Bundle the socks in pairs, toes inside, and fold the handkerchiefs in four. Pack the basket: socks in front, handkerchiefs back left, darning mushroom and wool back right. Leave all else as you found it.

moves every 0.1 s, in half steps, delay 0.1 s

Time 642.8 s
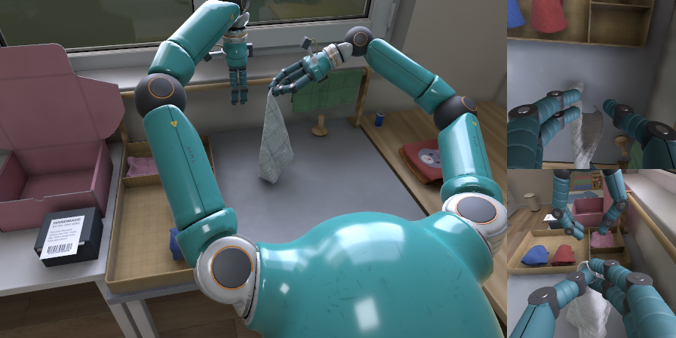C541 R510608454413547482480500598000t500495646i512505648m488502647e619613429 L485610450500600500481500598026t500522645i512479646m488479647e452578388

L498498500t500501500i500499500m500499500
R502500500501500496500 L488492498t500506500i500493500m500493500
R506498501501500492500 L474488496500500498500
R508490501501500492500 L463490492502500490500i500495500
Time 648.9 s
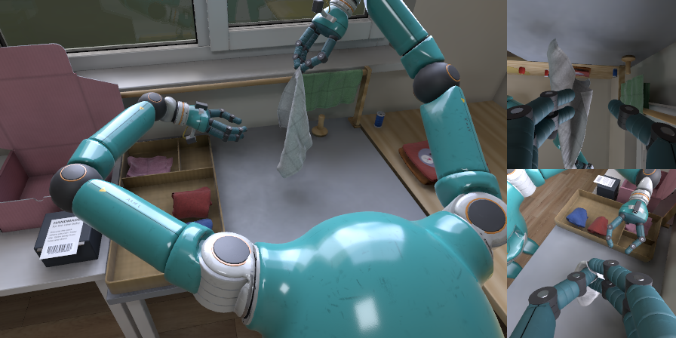C541 R525588447445574461437494577000t500496646i512505648m488502647e597590425 L486633448591538518480500598039t500529645i512473646m488472647e412612365

hold
hold
hold
hold
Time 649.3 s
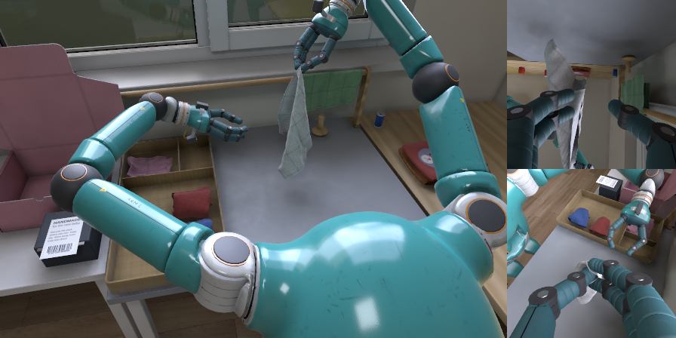C541 R525588446445573460436494577000t500496646i512505648m488502647e597590425 L486633448591538518480500598039t500529645i512473646m488472647e412612365

hold
hold
hold
hold
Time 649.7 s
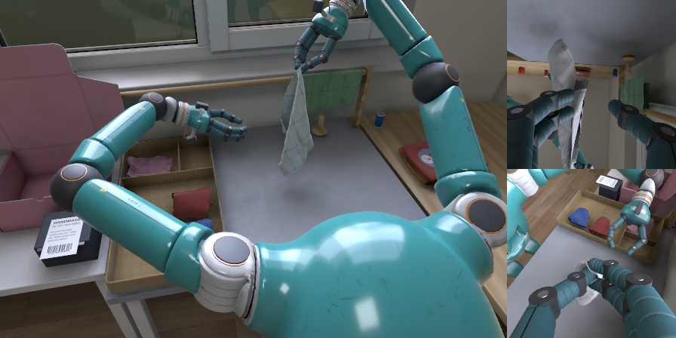C541 R525588446445574460436494577000t500496646i512505648m488502647e597590425 L486633448591538518480500598039t500529645i512473646m488472647e412612365

hold
hold
hold
hold
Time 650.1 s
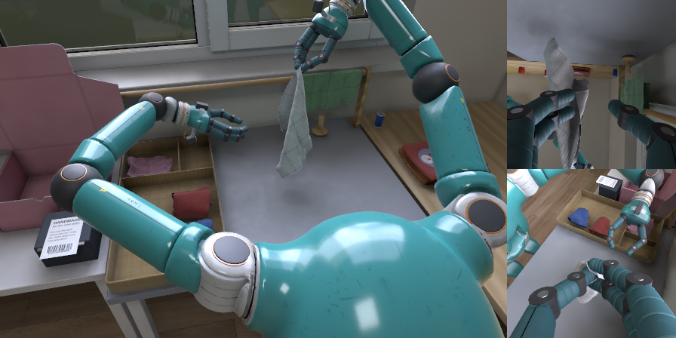C541 R525588447445574460436494577000t500496646i512505648m488502647e597590425 L486633448591538518480500598039t500529645i512473646m488472647e412612365

hold
hold
hold
hold
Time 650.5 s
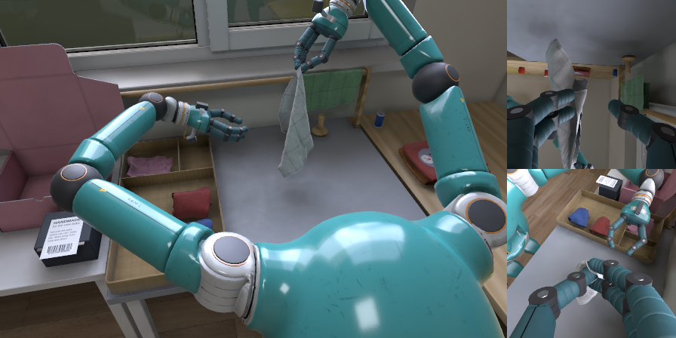C541 R525588446445574460436494577000t500496646i512505648m488502647e597590425 L486633448591538518480500598039t500529645i512473646m488472647e412612365

hold
hold
hold
hold
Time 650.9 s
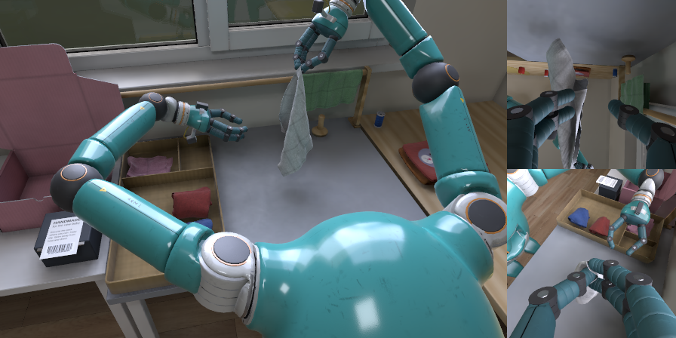C541 R525588446445574460436494577000t500496646i512505648m488502647e597590425 L486633448591538518480500598039t500529645i512473646m488472647e412612365

hold
hold
hold
hold
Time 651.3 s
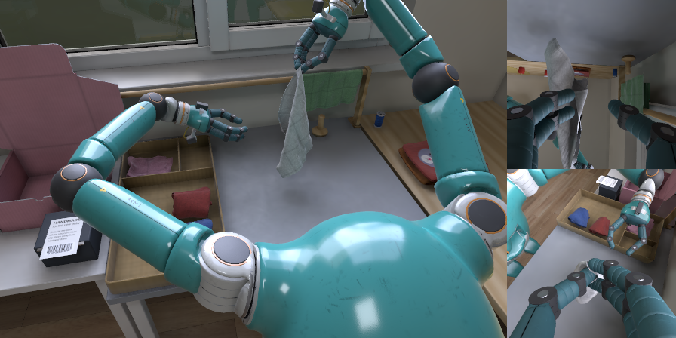C541 R525588446445574460436494577000t500496646i512505648m488502647e597590425 L486633448591538518480500598039t500529645i512473646m488472647e412612365

hold
hold
hold
hold
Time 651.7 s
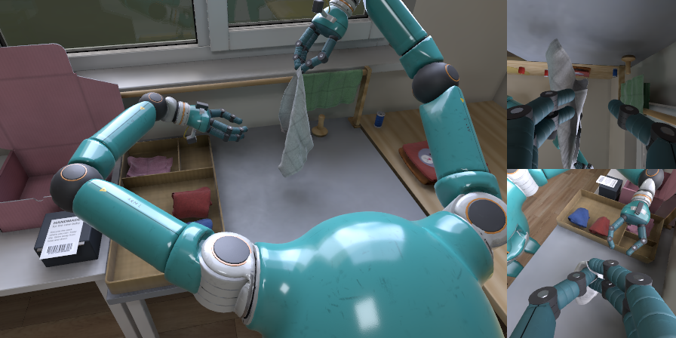C541 R525588446445574460436494577000t500496646i512505648m488502647e597590425 L486633448591538518480500598039t500529645i512473646m488472647e412612365

hold
hold
hold
hold
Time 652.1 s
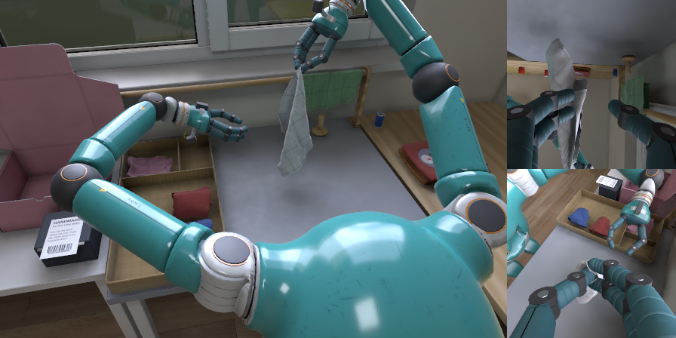C541 R525588446445574460436494577000t500496646i512505648m488502647e597590425 L486633448591538518480500598039t500529645i512473646m488472647e412612365

hold
hold
hold
hold
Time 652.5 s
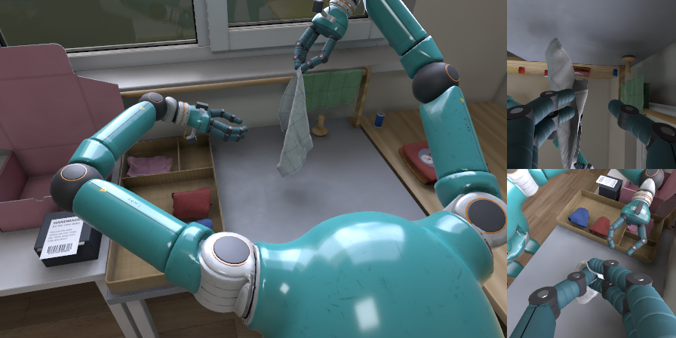C541 R525588446445574460436494577000t500496646i512505648m488502647e597590425 L486633448591538518480500598039t500529645i512473646m488472647e412612365

hold
hold
hold
hold
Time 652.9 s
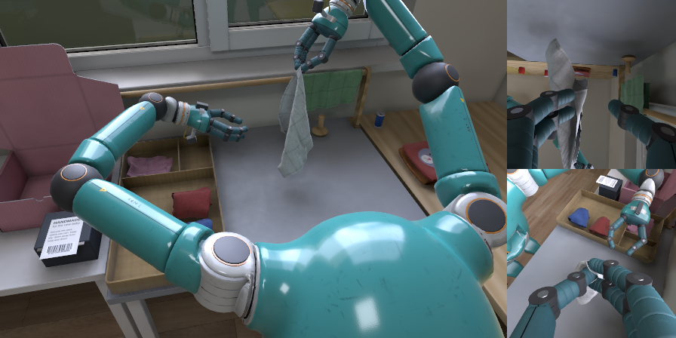C541 R525588446445574460436494577000t500496646i512505648m488502647e597590425 L486633448591538518480500598039t500529645i512473646m488472647e412612365

hold
Le498510500
Le496524501
Le495532503
Re496502501 Le497534504
